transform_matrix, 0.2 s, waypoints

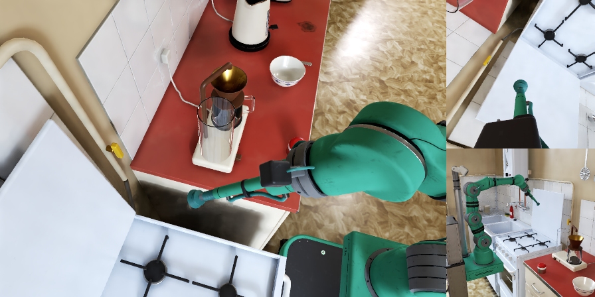R 603 53 411, 68 10 -72, -54 74 -41, 40. Camera 523 209 900, 11 -48 -87, -96 -26 3
matrix: -0.493 -0.539 0.683 0.603 -0.667 0.739 0.101 0.053 -0.559 -0.405 -0.723 0.411; gripper: 0.040

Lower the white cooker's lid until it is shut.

matrix: -0.372 -0.540 0.755 0.635 -0.745 0.659 0.103 0.050 -0.553 -0.524 -0.648 0.410
